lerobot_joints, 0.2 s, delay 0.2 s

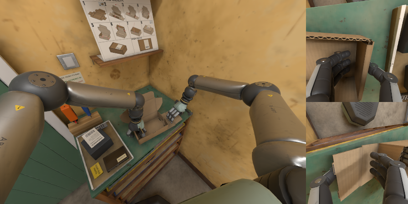R joints 90 51 -105 75 -69 29 9, 564 -307 876, -10 43 -90, -28 86 44, 65, tips 0 -43 145, 23 41 147, 0 40 147, -23 40 147. L joints 105 -5 -125 86 -60 15 102, 517 -20 866, 3 10 -99, -22 97 9, 32, tips 0 26 144, 23 -25 146, 0 -24 147, -23 -24 146. Torso joints 731. Base. Head -16 41. Camera 137 -26 1466, 72 -21 -66, -28 -96 0
{"right_j1.pos": 89.7, "right_j2.pos": 50.8, "right_j3.pos": -105.1, "right_j4.pos": 75.4, "right_j5.pos": -69.0, "right_j6.pos": 28.7, "right_j7.pos": 9.2, "right_grip.pos": 52, "right_thumb_x.pos": 0.0, "right_thumb_y.pos": -42.6, "right_thumb_z.pos": 144.9, "right_index_x.pos": 23.0, "right_index_y.pos": 40.8, "right_index_z.pos": 146.6, "right_middle_x.pos": 0.0, "right_middle_y.pos": 40.5, "right_middle_z.pos": 146.5, "right_ring_x.pos": -23.0, "right_ring_y.pos": 40.2, "right_ring_z.pos": 146.7, "left_j1.pos": 105.2, "left_j2.pos": -4.5, "left_j3.pos": -125.0, "left_j4.pos": 85.8, "left_j5.pos": -60.4, "left_j6.pos": 15.4, "left_j7.pos": 102.3, "left_grip.pos": 25, "left_thumb_x.pos": 0.0, "left_thumb_y.pos": 25.9, "left_thumb_z.pos": 144.2, "left_index_x.pos": 23.0, "left_index_y.pos": -24.9, "left_index_z.pos": 146.2, "left_middle_x.pos": 0.0, "left_middle_y.pos": -23.7, "left_middle_z.pos": 146.8, "left_ring_x.pos": -23.0, "left_ring_y.pos": -23.8, "left_ring_z.pos": 146.3, "t1.pos": 730.9, "forward.pos": 0.0, "left.pos": 0.0, "turn_left.pos": 0.0, "pan.pos": -16.0, "tilt.pos": 40.9}

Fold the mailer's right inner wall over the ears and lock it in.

{"right_j1.pos": 89.7, "right_j2.pos": 50.7, "right_j3.pos": -105.1, "right_j4.pos": 75.3, "right_j5.pos": -69.0, "right_j6.pos": 28.8, "right_j7.pos": 9.2, "right_grip.pos": 52, "right_thumb_x.pos": 0.0, "right_thumb_y.pos": -43.1, "right_thumb_z.pos": 145.2, "right_index_x.pos": 23.0, "right_index_y.pos": 40.4, "right_index_z.pos": 146.8, "right_middle_x.pos": 0.0, "right_middle_y.pos": 40.6, "right_middle_z.pos": 146.4, "right_ring_x.pos": -23.0, "right_ring_y.pos": 39.9, "right_ring_z.pos": 146.6, "left_j1.pos": 104.7, "left_j2.pos": -8.1, "left_j3.pos": -125.9, "left_j4.pos": 81.2, "left_j5.pos": -62.7, "left_j6.pos": 18.9, "left_j7.pos": 100.8, "left_grip.pos": 32, "left_thumb_x.pos": 0.0, "left_thumb_y.pos": 30.6, "left_thumb_z.pos": 144.7, "left_index_x.pos": 23.0, "left_index_y.pos": -28.4, "left_index_z.pos": 146.8, "left_middle_x.pos": 0.0, "left_middle_y.pos": -27.8, "left_middle_z.pos": 146.8, "left_ring_x.pos": -23.0, "left_ring_y.pos": -27.3, "left_ring_z.pos": 146.8, "t1.pos": 730.8, "forward.pos": -0.1, "left.pos": 0.0, "turn_left.pos": 0.0, "pan.pos": -16.0, "tilt.pos": 41.0}
